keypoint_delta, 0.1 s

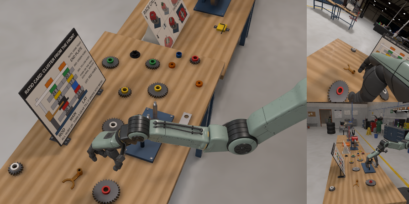R -177 1273 839, -5 99 -9, -89 0 45, 46, tips 19 12 146, 19 101 148, 8 53 90, -13 48 80. Base. Camera 1464, 0 75 67, 100 0 0

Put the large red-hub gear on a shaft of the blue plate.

R500500500511501494489501505t502490503i500510502m500500500r500500500
